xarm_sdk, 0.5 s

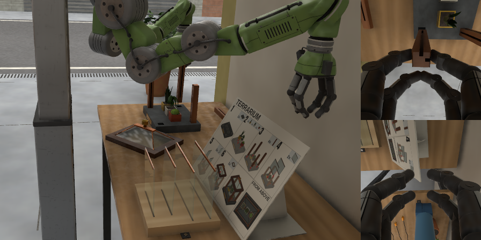R 516 -494 351, 0 -1 -100, 100 0 0, 17, tips 19 -17 147, 18 17 147, -18 17 147, -18 -17 146. L 439 472 239, 0 1 -100, -100 -3 0, 17, tips 18 16 145, 18 -16 146, -18 -4 145, -18 5 145. Base. Camera -46 -1340 672, 25 90 -36, 97 -24 6
right.set_servo_cartesian([516.2, -494.0, 351.3, 179.9, 0.3, 89.9])
right.set_gripper_position(116)
right.move_thumb(18.5, -16.6, 146.9)
right.move_index(18.4, 16.7, 146.5)
right.move_middle(-18.4, 16.9, 146.6)
right.move_ring(-18.4, -16.8, 146.4)
left.set_servo_cartesian([439.2, 471.7, 238.8, 179.9, 0.4, -88.4])
left.set_gripper_position(111)
left.move_thumb(18.4, 16.4, 145.5)
left.move_index(18.4, -16.1, 146.1)
left.move_middle(-18.4, -4.2, 145.1)
left.move_ring(-18.4, 4.9, 145.0)
base.move(0.0, 0.0, 0.0)

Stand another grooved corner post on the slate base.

right.set_servo_cartesian([514.6, -494.6, 351.5, 179.9, 0.2, 89.8])
right.set_gripper_position(120)
right.move_thumb(18.5, -16.9, 147.0)
right.move_index(18.4, 17.0, 146.6)
right.move_middle(-18.4, 17.2, 146.7)
right.move_ring(-18.4, -17.1, 146.5)
left.set_servo_cartesian([440.1, 467.5, 225.8, 180.0, 0.4, -88.3])
left.set_gripper_position(12)
left.move_thumb(18.4, -14.1, 128.2)
left.move_index(18.4, 27.3, 117.4)
left.move_middle(-18.4, 34.8, 113.9)
left.move_ring(-18.4, -34.0, 114.5)
